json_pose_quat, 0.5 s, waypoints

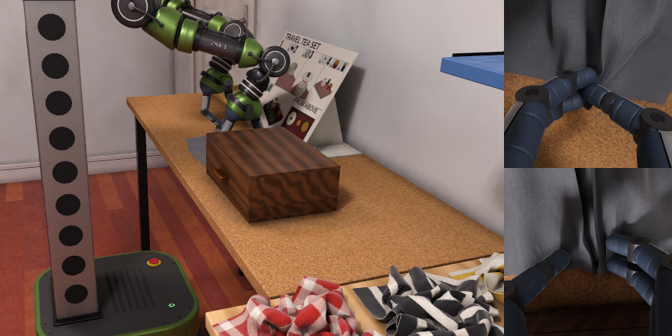R 297 -321 800, 0 7 -100, 100 1 0, 34, tips 0 -26 145, 12 25 147, -12 25 147. L 297 -147 824, 9 -7 -99, -100 -1 -9, 0, tips 0 4 141, 12 -2 147, -12 -9 142. Base. Camera -164 -1586 1263, 34 87 -35, 94 -35 3
{"right": {"position": [0.297, -0.321, 0.800], "rotation": [0.026, -0.703, -0.710, -0.027], "gripper": 0.034, "thumb": [0.000, -0.026, 0.145], "index": [0.012, 0.025, 0.147], "middle": [-0.012, 0.025, 0.147]}, "left": {"position": [0.297, -0.147, 0.824], "rotation": [0.009, -0.707, 0.705, -0.055], "gripper": 0.000, "thumb": [0.000, 0.004, 0.141], "index": [0.012, -0.002, 0.147], "middle": [-0.012, -0.009, 0.142]}, "base": [0.000, 0.000, 0.000]}

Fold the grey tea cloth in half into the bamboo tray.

{"right": {"position": [0.297, -0.321, 0.796], "gripper": 0.028, "thumb": [0.000, -0.021, 0.145], "index": [0.012, 0.020, 0.147], "middle": [-0.012, 0.020, 0.147]}, "left": {"thumb": [0.000, -0.012, 0.131], "index": [0.012, 0.022, 0.134], "middle": [-0.012, -0.004, 0.140]}}
